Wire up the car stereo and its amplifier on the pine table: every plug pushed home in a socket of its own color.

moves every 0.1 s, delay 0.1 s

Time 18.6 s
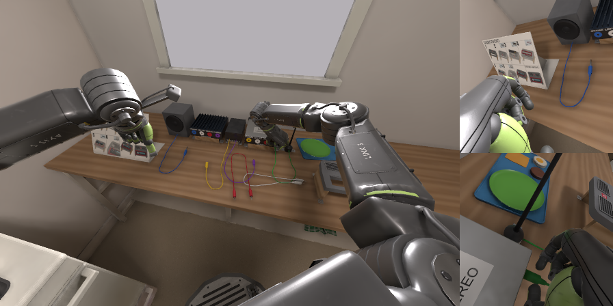C544 R559627393500598517596505472013t516526607i518565608m506543567r490540558l478541552e573556330 L443580336502600502559500419032t516488613i516426608m506456574r490460567l479461560e394545272 E479543

R496474489499487499500i500498501m500501504r500500502 L492504488500495500500t500495499i501505499m500500499r500499499l500500499
R495472488499484498500m500501503r500500502l501500504 Lt500499499i500501500m500501500l501500500
R494471487499482498500i500499500r500500502l500500502 Lt500499499m500501500
R493471487499482498500r500500502 L500499499t501498499m500500501
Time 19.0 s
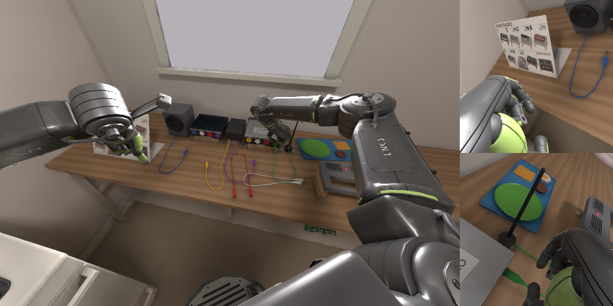C544 R557616389499599517599503490010t517529607i517565608m506543573r490540563l479539558e580549328 L439583331502600502566500425020t516479607i517432607m506456574r490460566l479461559e391543269 E479543

R493471487500482498500r500500502 Lt501497500
R493471486500482498500r500500502e515483489 Lt500493498i501507497m500499498r500500499l500500499
R493471486500482498500 Lt500499500i500499500m500499500r500501500l499500500
R492471487500482498500 L499499499i500498500
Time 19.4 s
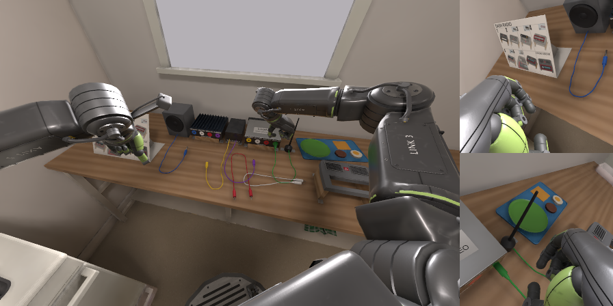C544 R554604383497599516598500517010t517529607i517565608m506543574r490540565l478539559e588542323 L439583331502600502566500425016t517476606i517432607m506456574r490459566l479461559e391543269 E479543

R492471487500482499500 Lm500500501r500500501l500500501
R492471487500482499500
R493471487500482498500
R493471487500481498500
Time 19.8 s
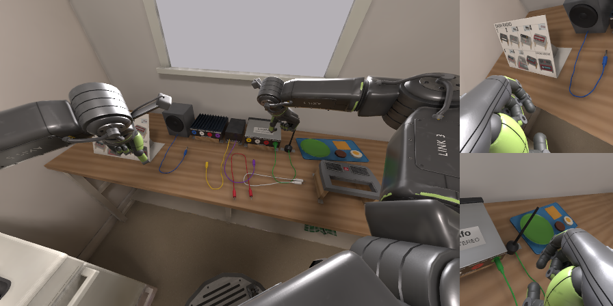C544 R551592378495599515590498544010t517529607i517565608m506543574r490540566l478539559e594537318 L439583331502600502566500425018t517476606i517430607m506456574r490460566l479461560e391543269 E479543

R492471486501481498500
R492471486501482499500
R492471487501482499500
R492471487501482499500
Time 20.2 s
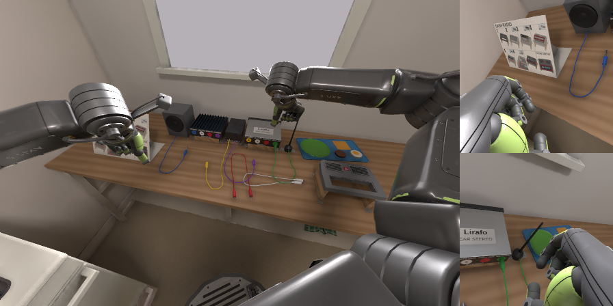C544 R548580372494599515574494567010t517529607i517565608m506543574r490540566l478539559e600534312 L439583331502600502566500425018t517476606i517430607m506456574r490460566l479461560e391543269 E479543

R493471486501482499500
R493471486501482499500e510495488
R493473488501483499500
R494477489501485499500
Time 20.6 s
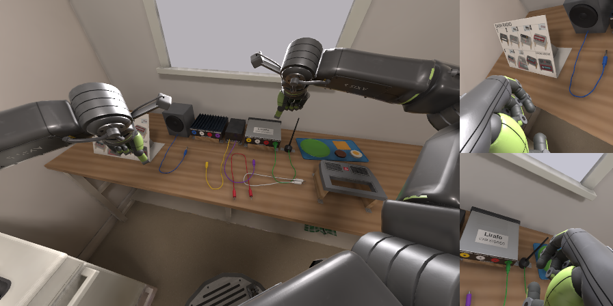C544 R545567367492598515553491585010t517529607i517565608m506543574r490540566l478539559e605533307 L439583331502600502566500425018t517476606i517430607m506456574r490460566l479461560e391543269 E479543

R496486493501491500500
hold
R499498499
hold
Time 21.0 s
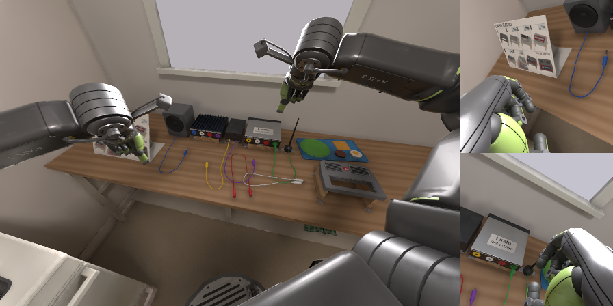C544 R543561364490598515540490591010t517529607i517565608m506543574r490540566l478539559e607533305 L439583331502600502566500425018t517476606i517430607m506456574r490460566l479461560e391544269 E479543

hold
hold
L499498498
L499498497
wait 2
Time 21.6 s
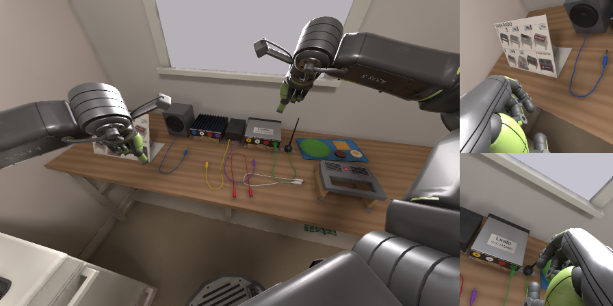C544 R543561364490598515540490591010t517529607i517565608m506543574r490540566l478539559e607533305 L439583331502600502566500425018t517476606i517430607m506456574r490460566l479461560e391543269 E479543

hold
B501500498
B506499489
B512497475
B519494462
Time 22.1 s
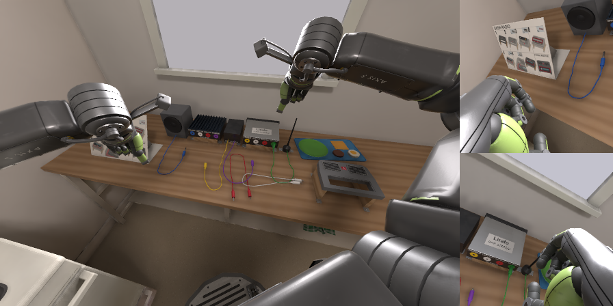C544 R543561365490598515540490591010t517529607i517565608m506543574r490540566l478539559e606533306 L439582331502600502566500425018t517476606i517430607m506456574r490460566l479461560e390543268 E479543

B524492450
B529491441
B532490433
R500499499 B535489428
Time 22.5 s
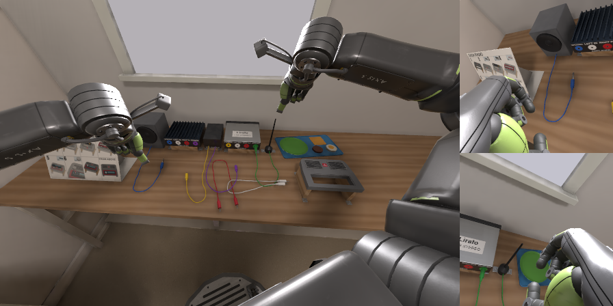C544 R543561364490598515540490591010t517529607i517565608m506543574r490540566l478539559e605533306 L439582331502600502566500425018t517476606i517430607m506456574r490460566l479461560e390543265 E479543

B536489426
B535489426
B534489430
B531490436
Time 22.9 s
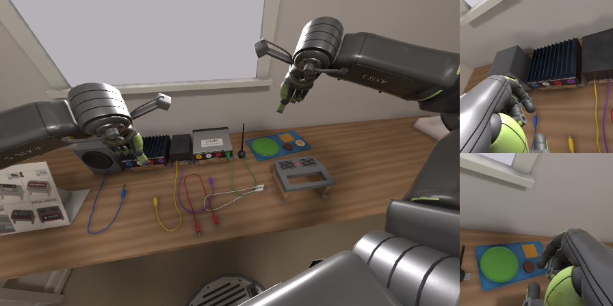C544 R543561364490598515540490591010t517529607i517565608m506543574r490540566l478539559e608533304 L439583331502600502566500425018t517476606i517430607m506456574r490460566l479461560e391543269 E479543

B527491443
B523493453
B517495465
B511497478
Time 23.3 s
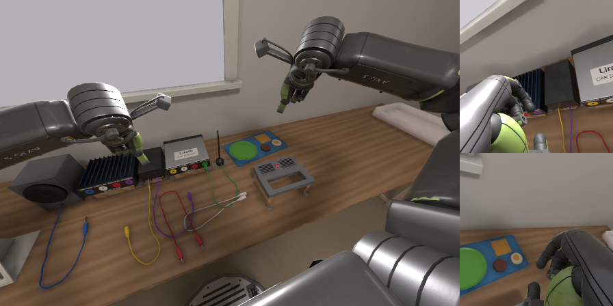C544 R543562364490598515540490591010t517529607i517565608m506543574r490540566l478539559e607533304 L439583330502600502566500425018t517476606i517430607m506456574r490460566l479461560e390543268 E479543

B504499491
hold
hold
hold
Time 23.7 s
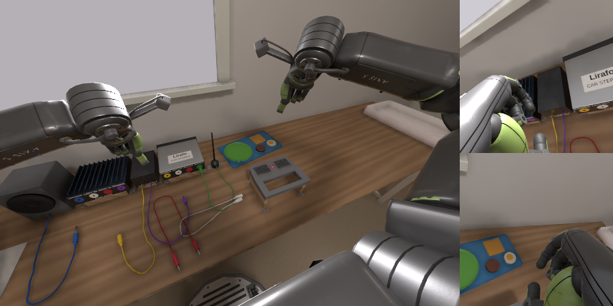C544 R543561364490598515540490591010t517529607i517565608m506543574r490540566l478539559e607533304 L439582331502600502566500425018t517476606i517430607m506456574r490460566l479461560e390543269 E479543

hold
E502500
L499499499 E519497
E548492
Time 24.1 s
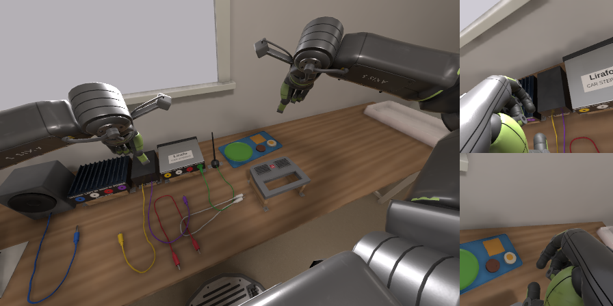C544 R544562364490598515541490591010t517529607i517565608m506543574r490540566l478539559e608533304 L440583331502600502565500424018t517476606i517430607m506456574r490460566l479461560e391543270 E479543

E579486
R499498498 E600483
E601482
E582486
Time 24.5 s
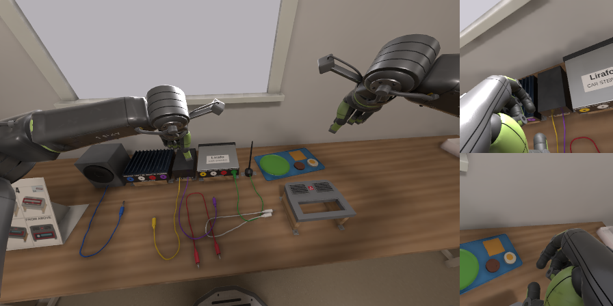C540 R591563338497598518572490569010t517529607i517565608m506543574r490540566l478539559e627534258 L482584347503600501532500405018t517476606i517430607m506456574r490460566l479461560e413545308 E501540

hold
hold
hold
hold
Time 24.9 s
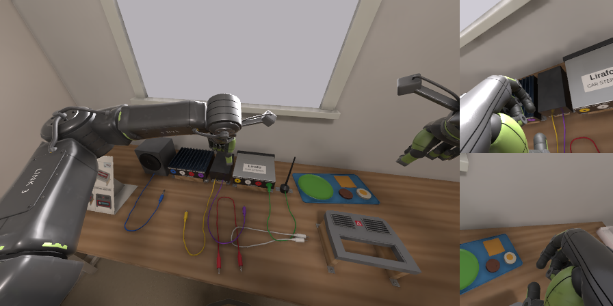C539 R607563321500598518582490556010t517529607i517565608m506543574r490540566l478539559e630534237 L501584349503600500516500401018t517476606i517430607m506456574r490460566l479461560e427545322 E511538

L499499499
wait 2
L487505497500494499500e492494496
L474512496500487499500e483492493
L467516495501484499500e480494492
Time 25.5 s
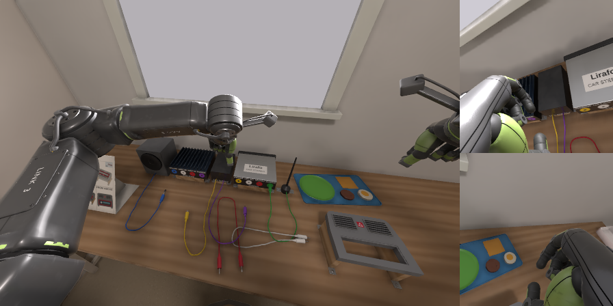C538 R607563321500598518582490556010t517529607i517565608m506543574r490540566l478539559e630534237 L500585348503600501519500402018t517476606i517430607m506456574r490460566l479461560e426544321 E511538

L465518494501483499500e480498492
L464518494500482498500e480500491
L464518494500482498500e480498490
L464518494501482499500e481501491
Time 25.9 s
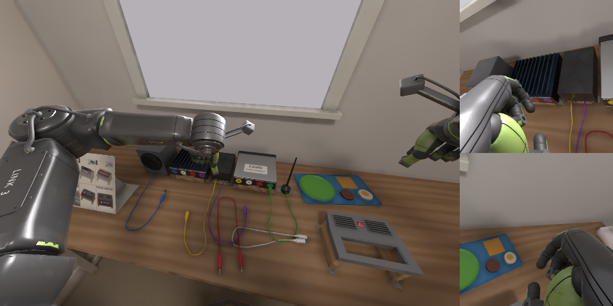C538 R607563321500598518582490556010t517529607i517565608m506543574r490540566l478539559e630534237 L485593346505600503543500410018t517476606i517430607m506456574r490460566l479461560e417543318 E511538

L465519494501482499500e483501491
L465519494500482499500e483499490
L464518494500482499500
L464518493501482499500
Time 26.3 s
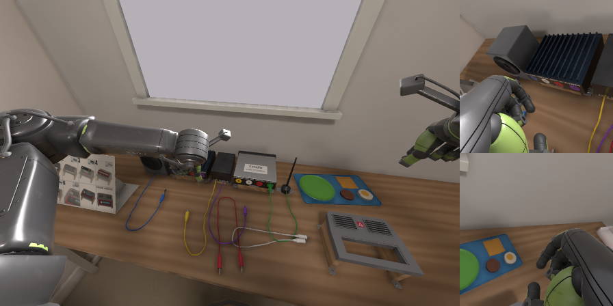C538 R608563321500598518582490556010t517529607i517565608m506543574r490540566l478539559e630534237 L470602344506600505566500425018t517476606i517430607m506456574r490460566l479461560e409543313 E511538

L465519493501482500500
L465518494501482500500
L465518494501482499500
L465518495502482499500
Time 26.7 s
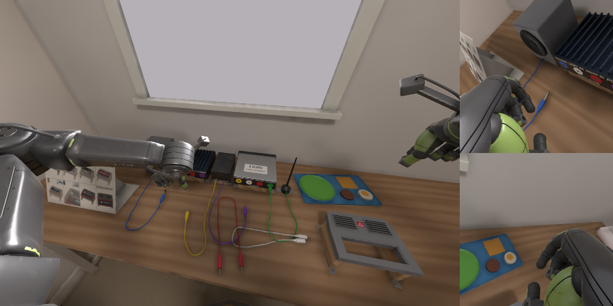C538 R608563321500598518582490556010t517529607i517565608m506543574r490540566l478539559e630534237 L455610342506600508584500446018t517476606i517430607m506456574r490460566l479461560e401548309 E511538

L465519495501482500500
L467521497501482500500
L469524500502482500500
L475528504502482500500
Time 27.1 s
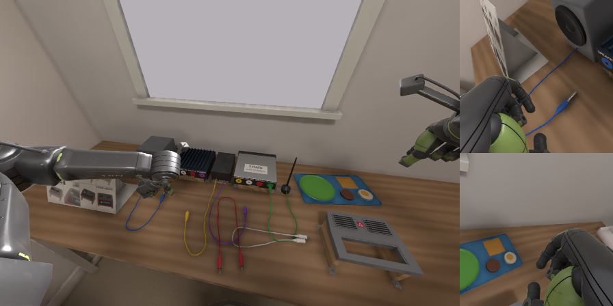C538 R608563321500598518582490556010t517529607i517565608m506543574r490540566l478539559e630534237 L440619341504599512596500471018t517476606i517430607m506456574r490460566l479461560e393554303 E511538

L481529509501482500500e503510504
L489527512501485500500e508508509
L494522512501488500500e509508510
L498512507501493500500e507503506
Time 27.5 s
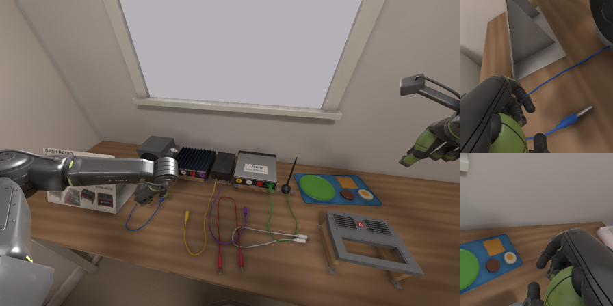C538 R608563321500598518582490556010t517529607i517565608m506543574r490540566l478539559e630534237 L431631344501599514600500496018t517476606i517430607m506456574r490460566l479461560e394559304 E511538

Le503501503
hold
hold
hold
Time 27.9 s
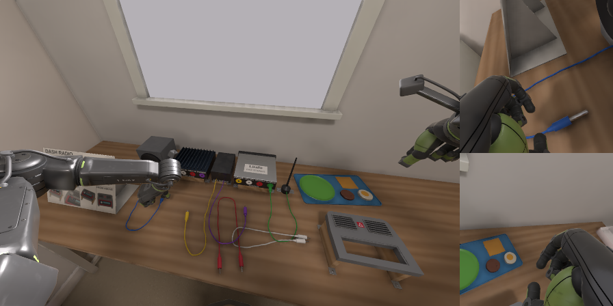C538 R608563321500598518582490556010t517529607i517565608m506543574r490540566l478539559e630534237 L430635346500599515600500503018t517476606i517430607m506456574r490460566l479461560e396560306 E511538

hold
L501499500
hold
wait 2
L499511505500501500500
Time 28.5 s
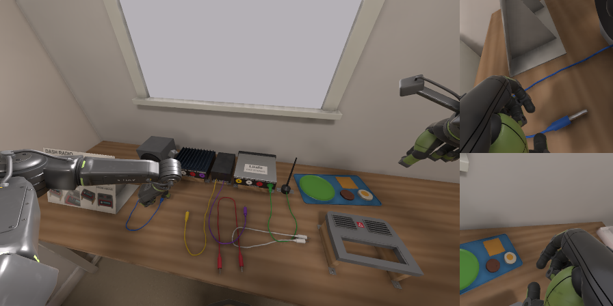C538 R608563321500598518582490556010t517529607i517565608m506543574r490540566l478539559e630534237 L431635346500599515600500502018t517476606i517430607m506456574r490460566l479461560e396560306 E511538

L498522511
L498524510500501500500
L499520507
L499514503500501500500
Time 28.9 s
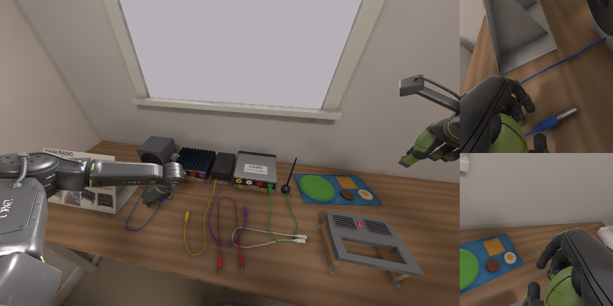C538 R608563321500598518582490556010t517529607i517565608m506543574r490540566l478539559e630534237 L430643350500599515600500501018t517476606i517430607m506456574r490460566l479461560e398563308 E511538

L499507500
hold
L499502499
hold
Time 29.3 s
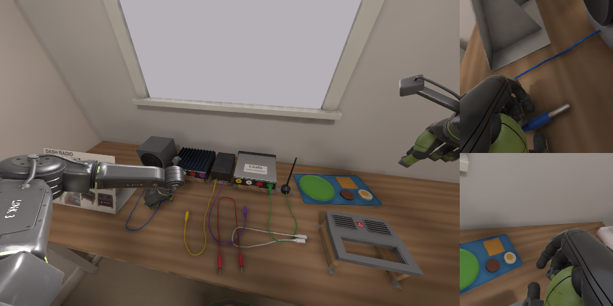C538 R607563321500598518582490556010t517529607i517565608m506543574r490540566l478539559e630534237 L430646351500599515600500500018t517476606i517430607m506456574r490460566l479461560e399565309 E511538

hold
Lt500496501i500504501
L499501498
Li500504501
L499501499t500497500i500505500
L499500499i500505500
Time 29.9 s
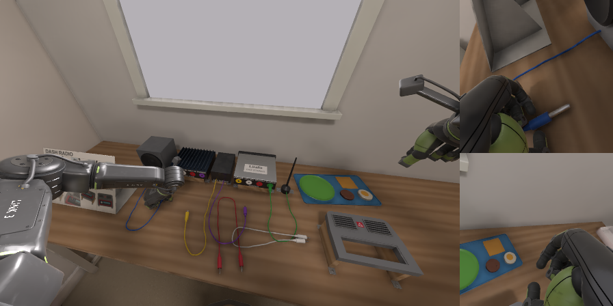C538 R608563321500598518582490556010t517529607i517565608m506543574r490540566l478539559e630534237 L430646351500599515600500500013t517473606i517434608m506456574r490460566l479461560e399565309 E511538

Lt500502500i501505500
Li501505500
Li501505500
Li500505500
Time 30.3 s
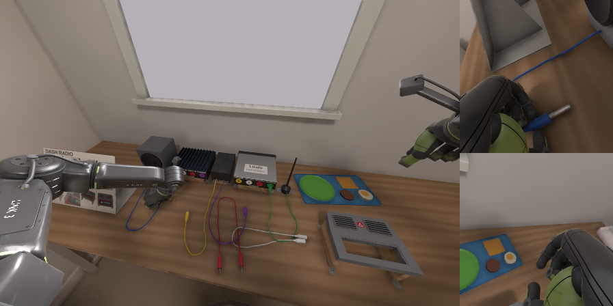C538 R608563321500598518582490556010t517529607i517565608m506543574r490540566l478539559e630534237 L430646351500599515600500500010t517473606i518440608m506456574r490460566l479461560e399565309 E511538

Li500505500
Li500505500
Li501505500
Li500502500
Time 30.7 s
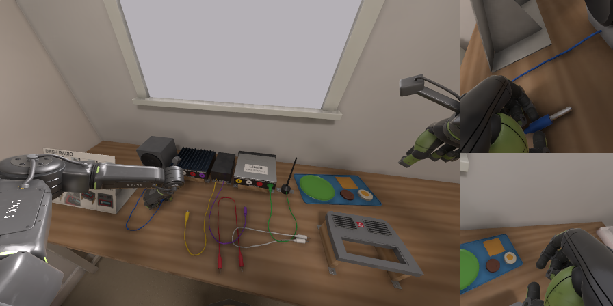C538 R608563321500598518582490556010t517529607i517565608m506543574r490540566l478539559e630534237 L430646351500599515600500500008t517473606i519446608m506456574r490460566l479461560e399565309 E511538

Lt501491498i502507496m500500499r500500498l500500499
Lt502482493i503513490m500500497r500500497l501500497
Lt503477489i504518485
L500499499m500500497r500500497l501499497
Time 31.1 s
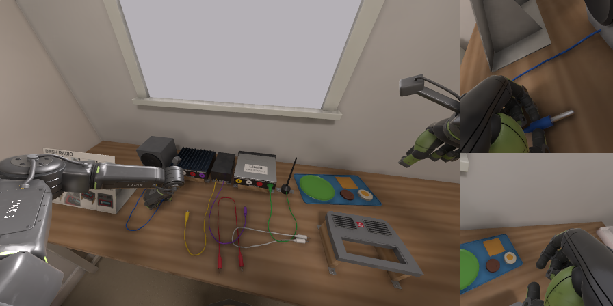C538 R608563321500598518582490556010t517529607i517565608m506543574r490540566l478539559e630534237 L430646351500599515600500500002t517469606i520448607m506456572r490460564l479461558e399565308 E511538

Lt502483492i504519488m500500497r500500497l501500497
Lt501489494i503515491m500500497r500500497
Lt500493496i502513493m500500497r500500497l500500498
Lt501490494i504516489m500500497r500500497l500500498
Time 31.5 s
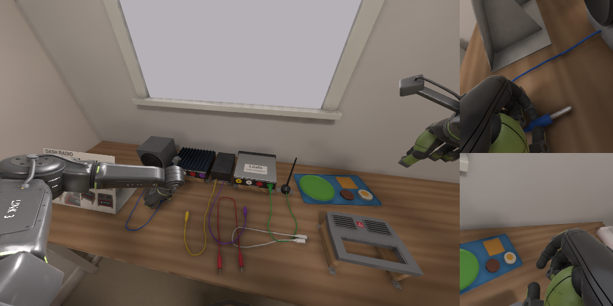C538 R608563321500598518582490556010t517529607i517565608m506543574r490540566l478539559e630534237 L430646351500599515600500500001t518467606i519446608m506456569r490460561l479461555e399565309 E511538

L499496499t501486491i504519486m500500497l500500498
L499491499t501484490i504521484m500500497r500499497l500499498
L499484499501501500500t501485490m500500497
L500478499502502499500t501489493i504517488m500500497l500499498
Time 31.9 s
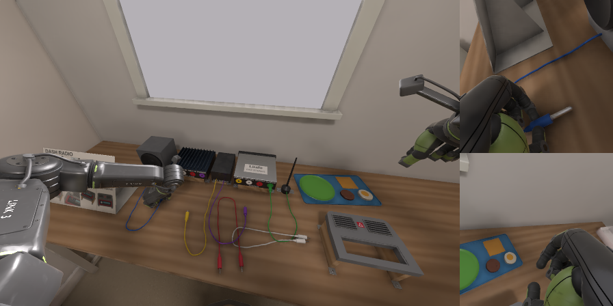C538 R608563321500598518582490556010t517529607i517565608m506543574r490540566l478539559e630534237 L430643351500599515600500500001t518467607i519446608m506456565r490460558l479460552e399564308 E511538

L501475503503505498500t500494496i502513492r499499498
L504475510505509497500m500499498l500499499
L507482515506510497500i503514491m500499499r499498499
L508495517505509497500
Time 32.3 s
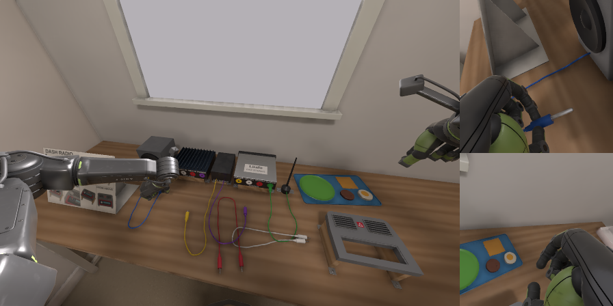C538 R608563321500598518582490556010t517529607i517565608m506543574r490540566l478539559e630534237 L432634354505598520599497490001t518467607i520446609m507455562r490459556l478459551e395560305 E511538

L506502514503506498500
L503502506
Lt500493495m500500501
L500499499
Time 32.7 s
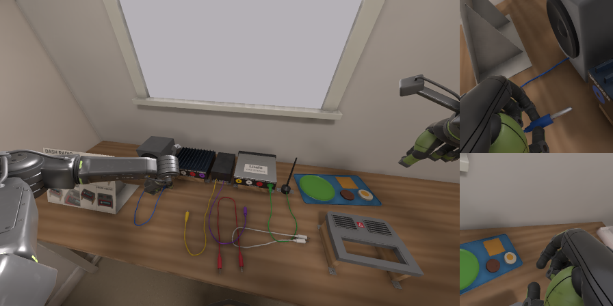C538 R608563321500598518582490556010t517529607i517565608m506543574r490540566l478539559e630534237 L434634359509597523598495483002t518467607i519446609m507455562r490457556l478459551e395560305 E511538

hold
L500499503
L501498510498500500500
L502497515496500500500
L502497516496500501500
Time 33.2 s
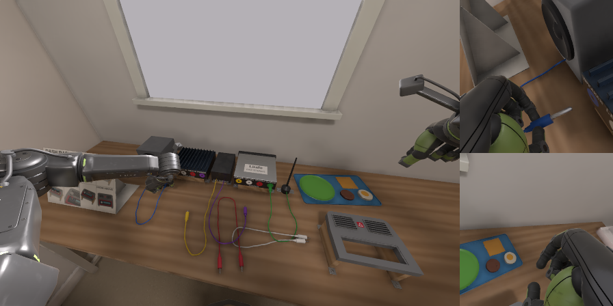C538 R608563321500598518582490556010t517529607i517565608m506543574r490540566l478539559e630534237 L434634362509597521598495483002t518467607i519446609m507455563r490457556l478459551e396560306 E511538

L501497514497500501500
L501498509
L501498504
L500499501
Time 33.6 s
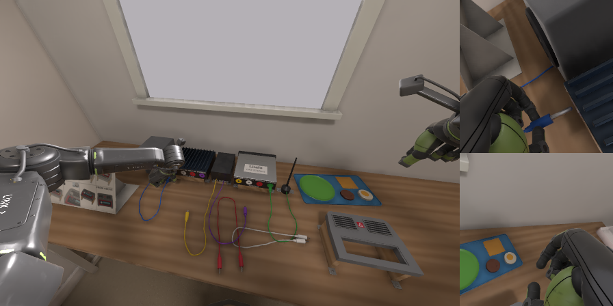C538 R607563321500598518582490556010t517529607i517565608m506543574r490540566l478539559e630534237 L435633367508598517598495483002t518467607i519446609m507455563r490457556l478459551e400559309 E511538

hold
hold
L500499500
L500499501
L500499503
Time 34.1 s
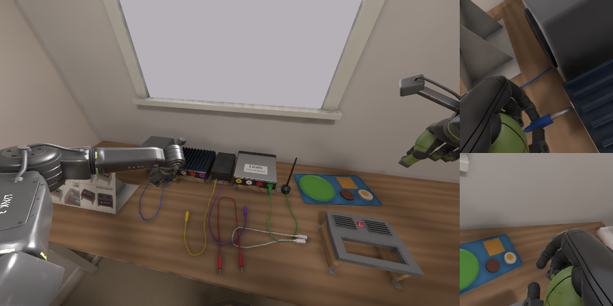C538 R608563321500598518582490556010t517529607i517565608m506543574r490540566l478539559e630534237 L435633367508598517598495483002t518467607i519446609m507455563r490457556l478459551e401559310 E511538

L500499503
L501499504
L502499506
L502499507
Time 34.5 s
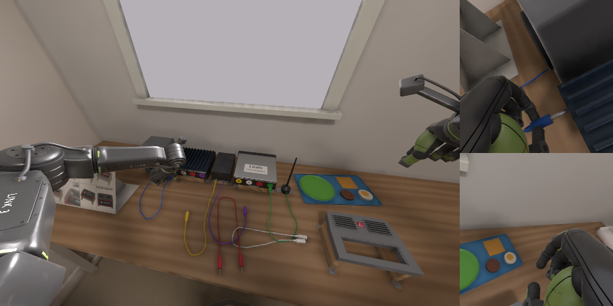C538 R608563321500598518582490556010t517529607i517565608m506543574r490540566l478539559e630534237 L435633369508598517598495483002t518467607i519446609m507455563r490457556l478459551e402560311 E511538

L502499507
L502498508t500492494i503515490
L502498510t501490493i504517488
L502499509t501487491i504519486
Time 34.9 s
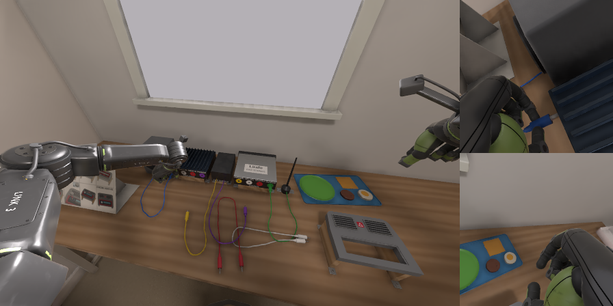C538 R608563321500598518582490556010t517529607i517565608m506543574r490540566l478539559e630534237 L436633373508598517599495484002t517467607i519446609m507455563r490457556l478459551e404560312 E511538

L503498510t502485490i505520484
L504498512t503483489i505522483
L505498514t504481488i506524481
L506499514t505480487i506523482
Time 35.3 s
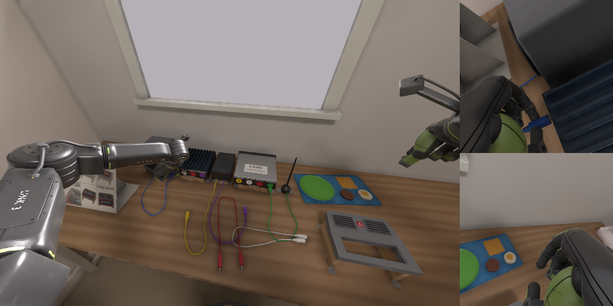C538 R608563321500598518582490556010t517529607i517565608m506543574r490540566l478539559e630534238 L437633376508598517599495484001t516466606i519446609m507455563r490457556l478459551e406560314 E511538

L506498512
L505498510
L505498510
hold
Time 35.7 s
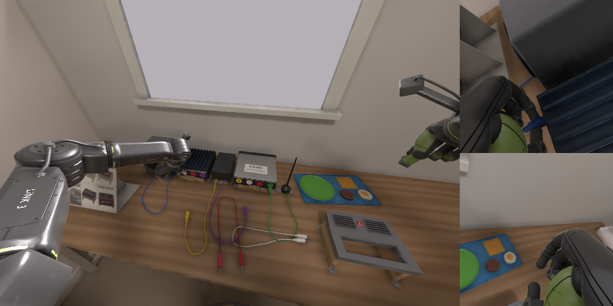C538 R608563321500598518582490556010t517529607i517565608m506543574r490540566l478539559e631534238 L438634377507598517599495484000t515466606i519445609m507455563r490457556l478459551e408561316 E511538

hold
L505498511
L505498512
L505498513
L505498513
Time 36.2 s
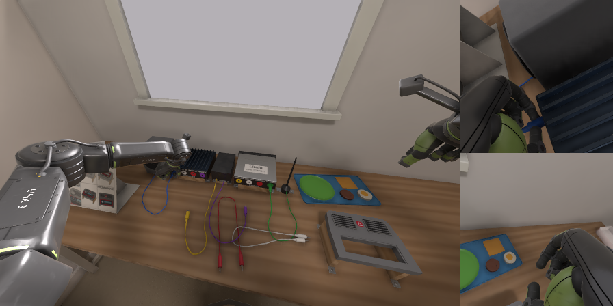C538 R608563322500598518582490556010t517529607i517565608m506543574r490540566l478539559e631535238 L438634378507598517599495484000t514465606i519445609m507455563r490457556l478459551e408561316 E511538

hold
L505498511
L503498506
L501498501
Re500500500 L500498499e497495498
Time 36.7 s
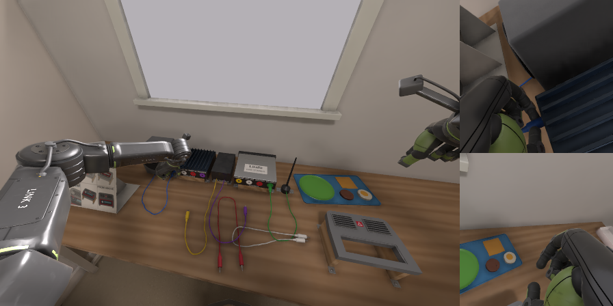C538 R608563322500598518582490556010t517529607i517565608m506543574r490540566l478539559e631534238 L437633377508598517599495484000t514465606i519445609m507455563r490457556l478459551e408561316 E511538

L500498499
hold
L501499502
hold
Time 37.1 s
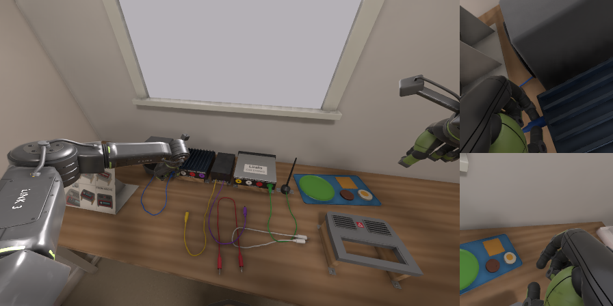C538 R608563321500598518582490556010t517529607i517565608m506543574r490540566l478539559e630535237 L437633376508598517599495484000t516466606i519445609m507455563r490457556l478459551e406559314 E511538

hold
L500499502
hold
L500499500
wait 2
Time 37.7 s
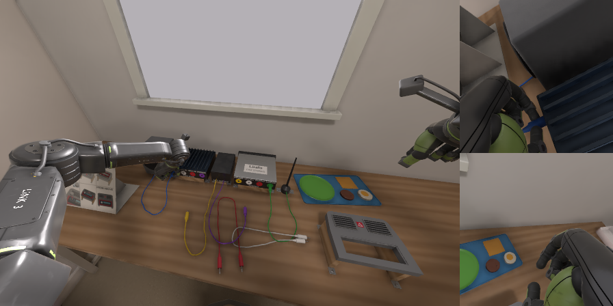C538 R608563321500598518582490556010t517529607i517565608m506543574r490540566l478539559e630535237 L437633376508598517599495484000t516466606i519445609m507455563r490457556l478459551e407560314 E511538

hold
L500499499t504481487
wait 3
Lt503481488i505522483
Lt502491496i503512493
Lt500501500i500501500
Lt500503500i500498500
Lt501504499i500496499
Lt501508500i499490498m500501503r500501502l500501502
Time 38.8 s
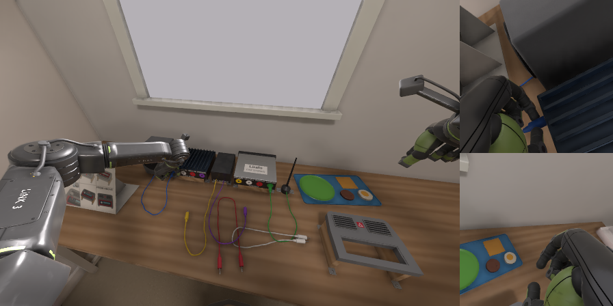C538 R607563321500598518582490556010t517529607i517565608m506543574r490540566l478539559e630535237 L437633376508598517598495483003t515467607i518444610m507455563r490457556l478459551e406559314 E511538

Lt502508501i499490498m500501506r500501504l500501503
Lt501501500i499494499r501503505l501502506
Lt501497500i500499500m500500506r500501506l500500504
Lt501496499i500502500m500500506l500500502
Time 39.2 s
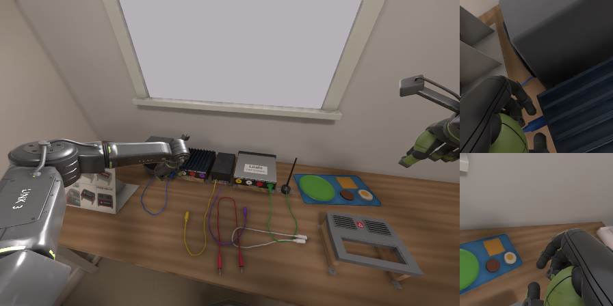C538 R608563321500598518582490556010t517529607i517565608m506543574r490540566l478539559e630535237 L437633376508598517598495483015t517475607i517434608m507456568r490459559l478460554e406559314 E511538

Lr500500504l500500502
L499495499r500500502
L499488497m500500501r500500502
L500481492l501500502
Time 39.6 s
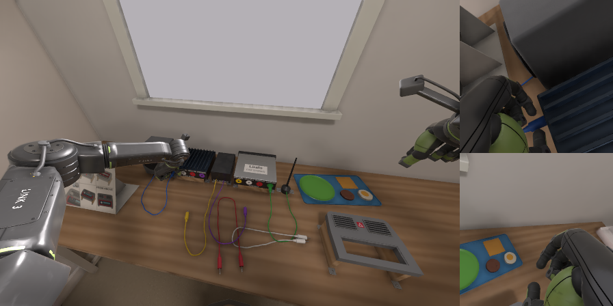C538 R608563321500598518582490556010t517529607i517565608m506543574r490540566l478539559e630535236 L437633375508598517598495483010t518471606i518435608m507456573r490460565l478460557e406559314 E511538

L502477484500499500500r500500501
L508480473499497501500
L515487463499495501500l500501501
L521494458499495501500
